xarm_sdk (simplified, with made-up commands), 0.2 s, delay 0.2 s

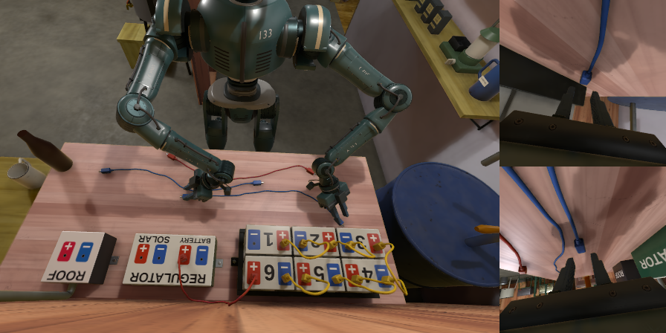R 442 -186 46, 7 -69 -72, 99 11 -1, 31. L 511 387 46, 60 47 -64, -62 79 0, 31. Base. Camera 767 6 836, -49 4 -87, -2 100 6
right.set_servo_cartesian([441.7, -186.2, 45.8, -179.5, 43.9, 96.7])
right.set_gripper_position(236)
left.set_servo_cartesian([510.9, 386.7, 46.4, 179.8, 49.9, -141.9])
left.set_gripper_position(236)
base.move(0.0, 0.0, 0.0)

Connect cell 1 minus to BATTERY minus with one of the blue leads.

right.set_servo_cartesian([441.7, -189.5, 19.4, -179.7, 43.9, 93.9])
left.set_servo_cartesian([512.2, 388.4, 19.6, 179.8, 49.8, -141.9])
